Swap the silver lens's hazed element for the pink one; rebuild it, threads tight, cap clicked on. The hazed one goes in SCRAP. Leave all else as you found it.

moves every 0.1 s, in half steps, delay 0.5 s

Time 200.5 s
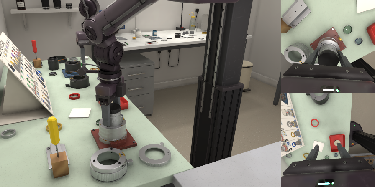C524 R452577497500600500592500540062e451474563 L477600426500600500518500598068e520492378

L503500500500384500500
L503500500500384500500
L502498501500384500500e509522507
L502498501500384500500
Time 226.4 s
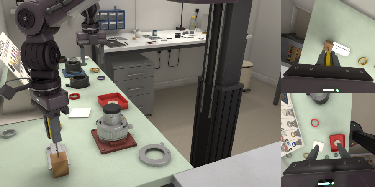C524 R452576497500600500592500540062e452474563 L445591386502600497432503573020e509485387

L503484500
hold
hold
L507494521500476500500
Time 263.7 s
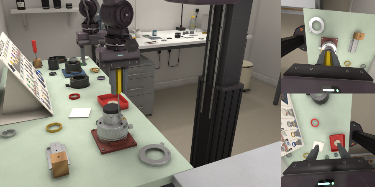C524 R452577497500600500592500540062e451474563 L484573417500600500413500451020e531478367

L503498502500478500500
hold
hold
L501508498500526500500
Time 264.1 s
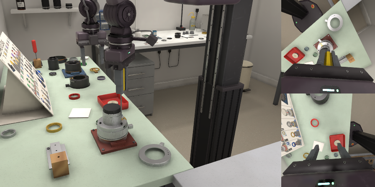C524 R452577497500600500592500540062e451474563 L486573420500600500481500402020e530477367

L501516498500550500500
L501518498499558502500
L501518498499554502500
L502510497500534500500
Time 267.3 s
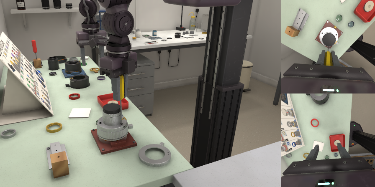C524 R452576497500600500592500540062e452475563 L485579421500600500566500575020e521467372

L503502500500522500500
hold
hold
L503490500500494500500
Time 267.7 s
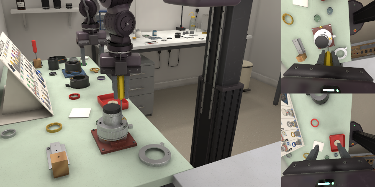C524 R452576497500600500592500540062e451474563 L485579421500600500600500500020e522467372

L503480500500482500500
L500482500500444500500
L499494502500404500500
L500500500500388500500
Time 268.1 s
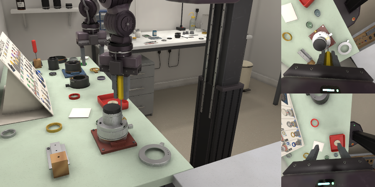C524 R452577497500600500592500540062e451474563 L486579421500600500596500472020e521467372

L500500500500386500500e508524493
L498498499502386501500
L500498497499384502500
L501500498500384500500e503518500
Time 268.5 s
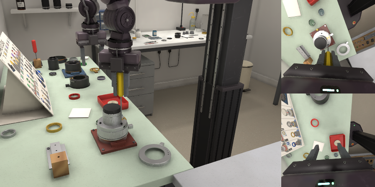C524 R452577497500600500592500540062e451474563 L485577421500600500600500493020e523467371

L501500498500384500500
L502498497500384500500
L502500497500384500500
L502502497500384500500
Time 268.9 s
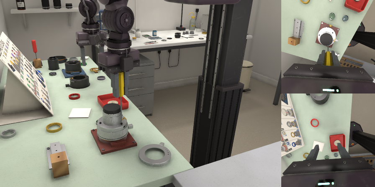C524 R452577497500600500592500540062e451474563 L485577421500600500570500571020e525473370

L504500495500384500500
L505500497500384500500e504512501
L506500499498384499500e499502502
L504500501500384500500e495496503
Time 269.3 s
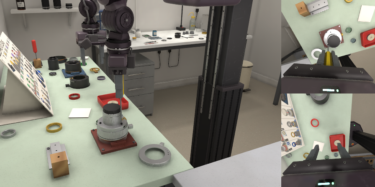C524 R452576497500600500592500540062e452475563 L484577420500600500488500599020e527477368

L504500501500384500500
L507498501500384500500e500500500
L507498501500384500500e499500502
L503498502500384500500
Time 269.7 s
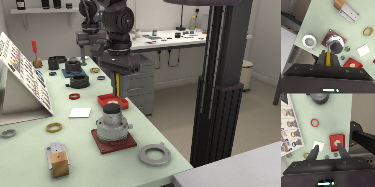C524 R452576497500600500592500540062e452474563 L485577419500600500415500553020e530481368

L505500504500384500500e496500502
L505500504500384500500e493492502
L505500504500384500500
L505500504500384500500
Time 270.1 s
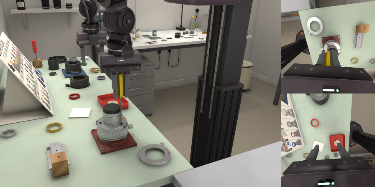C524 R452576497500600500592500540062e451474563 L486577420500600500406500467020e530481367

L503500502500392500500e504518501
L502498501500434500500
L502498501500478500500
hold
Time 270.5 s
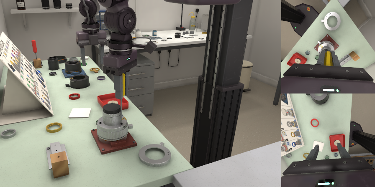C524 R452577497500600500592500540062e451474563 L486577420500600500466500406020e530482368

hold
L502506501
L502514501500508500500
L501510498500550500500
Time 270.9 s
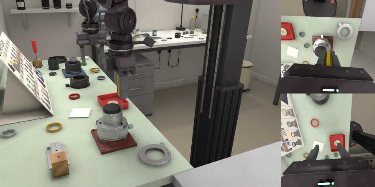C524 R452576497500600500592500540062e451474563 L486578421500600500537500407020e531485368

L502502497502594501500e496484499
L502502497502612501500
L502502497499616502500
L500502497499618502500e486478504
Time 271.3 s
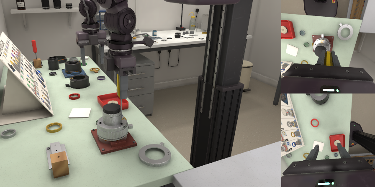C524 R452577497500600500592500540062e451474563 L486578421500600500539500408020e531485368

L500502497500620500500
L498502499500618500500
L498502499499618502500e488482506
L498502499499618502500
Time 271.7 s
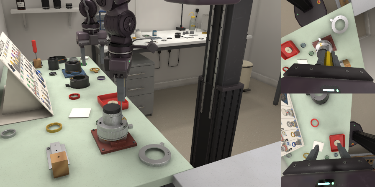C524 R452577497500600500592500540062e451474563 L486579420500600500481500402020e530483368

L497502500500618503500e485478509
L499502502502616501500
L499502502499616502500e483474509
L499502504499618502500
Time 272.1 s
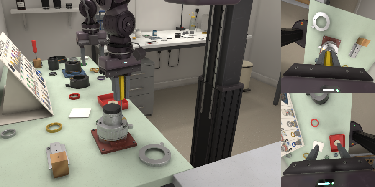C524 R452577497500600500592500540062e451474563 L486579420501600500411501454020e528479368

L500502503502618501500
L500502503502618501500e487476510
L502502504502618501500e488492509
L502502504502616501500
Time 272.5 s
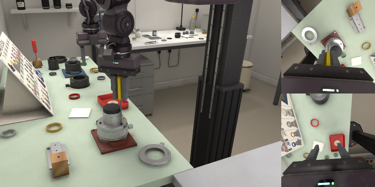C524 R452577497500600500592500540062e451474563 L485579420500600500409500541020e525474370

L502502504502616501500e500504500
L505502504502618501500
L505502504502618501500e501502498
L505502504502616501500
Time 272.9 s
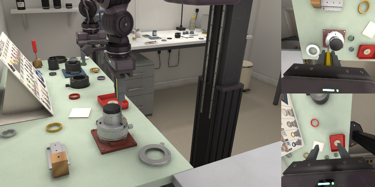C524 R452576497500600500592500540062e451474563 L484579420500600500475500597020e522468372

L506502502502616501500e500506500
L506502502500616500500
L504502501500608500500
L504502501500568500500
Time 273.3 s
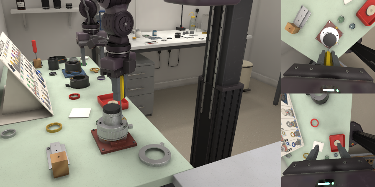C524 R452577497500600500592500540062e451475563 L485579421500600500561500580020e521467373

hold
hold
L503502500
L503500500
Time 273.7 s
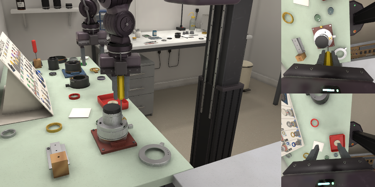C524 R452577497500600500592500540062e451474563 L485579421500600500600500503020e521466373

L503490500502496501500
L502480501502484501500
L500484500500444500500
L500494500500404500500
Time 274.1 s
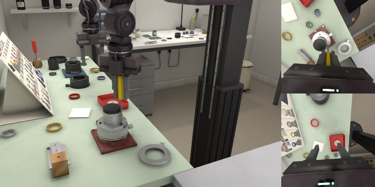C524 R452577497500600500592500540062e451474563 L486579421500600499596500473020e520465374

L500498500500388500500
L498500499500386500500
L498500499500384500500
L500500497500384500500
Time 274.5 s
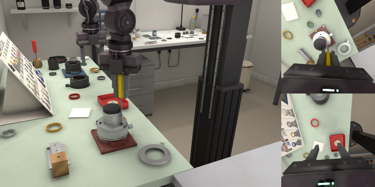C524 R452577497500600500592500540062e451474563 L485577421500600500597500478020e521464373

L501500498500384500500
L502500497500384500500e509520495
L502500497500384500500
L502500497500386500500
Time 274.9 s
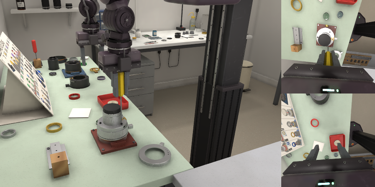C524 R452576497500600500592500540062e451474563 L485577421500600500584500554020e524469371

L502500497500386500500e508518496
L502498497499384502500
L506498499498384499500
L506500499500384500500
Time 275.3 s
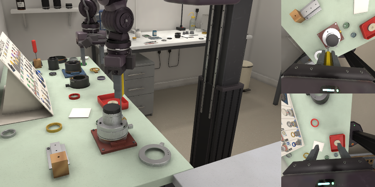C524 R452576497500600500592500540062e451474563 L484577421500600500510500600020e526475369

L504500498500384500500e507514498
L506500499500384500500e497494500
L506500502500384500500
L506498502500384500500e500502500
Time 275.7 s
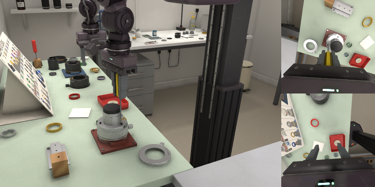C524 R452577497500600500592500540062e451474563 L485577420500600500429500571020e529479368

L506500502500384500500e497496500
L505500504500384500500
L503500502500384500500e496500502
L503500502500384500500e493494502
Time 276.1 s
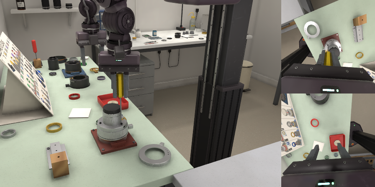C524 R452576497500600500592500540062e451474563 L485577419500600500401500489020e530482368

L502498504500384500500
L502498504500392500500e502514501
L503500502500434500500
L502498501500478500500
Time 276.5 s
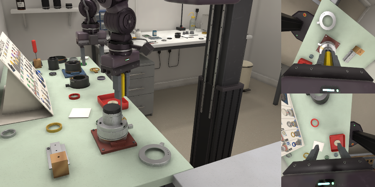C524 R452576497500600500592500540062e451474563 L486578420500600500446500416020e530483368

hold
hold
L503508500
L503514500500508500500
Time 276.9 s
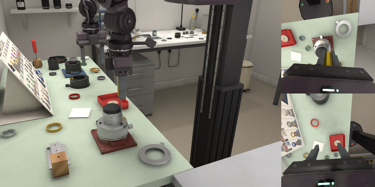C524 R452577497500600500592500540062e451474563 L486578421500600500530500404020e530484368

L503510500502548501500
L504502498500594503500e494484501
L502502497499614502500
L500502497500618500500
